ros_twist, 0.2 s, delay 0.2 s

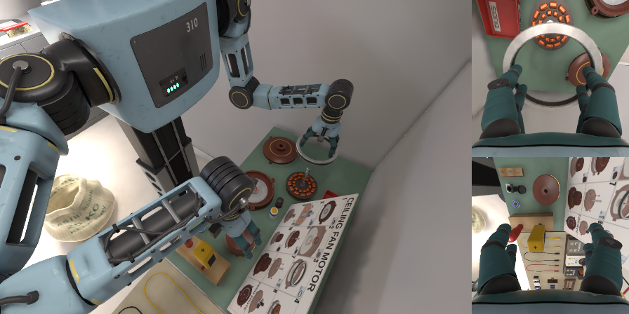R 342 -165 1071, -1 0 -100, 100 -5 -1, 112, tips 19 -66 131, 19 66 131, -19 66 131, -19 -66 131. L 414 289 979, 2 1 -100, -100 -6 -2, 91, tips 17 57 134, 19 -51 136, -19 -49 137, -19 54 136. Base. Camera 456 -296 1583, -35 50 -79, 83 56 -2

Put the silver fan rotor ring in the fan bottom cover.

right_twist: {linear: {x: 0.000, y: 0.000, z: 0.000}, angular: {x: 0.00, y: 0.00, z: 0.00}}
right_gripper: {position: 0.112}
right_thumb: {thumb_x: 0.000, thumb_y: 0.000, thumb_z: 0.000}
right_index: {index_x: 0.000, index_y: 0.000, index_z: 0.000}
right_middle: {middle_x: 0.000, middle_y: 0.000, middle_z: 0.000}
right_ring: {ring_x: 0.000, ring_y: 0.000, ring_z: 0.000}
left_twist: {linear: {x: -0.109, y: -0.152, z: -0.022}, angular: {x: 0.00, y: 0.00, z: -0.50}}
left_gripper: {position: 0.112}
left_thumb: {thumb_x: 0.005, thumb_y: 0.005, thumb_z: -0.003}
left_index: {index_x: 0.000, index_y: 0.000, index_z: 0.000}
left_middle: {middle_x: 0.000, middle_y: 0.000, middle_z: 0.000}
left_ring: {ring_x: 0.000, ring_y: 0.000, ring_z: 0.000}
cmd_vel: {linear: {x: 0.000, y: 0.000}, angular: {z: 0.00}}
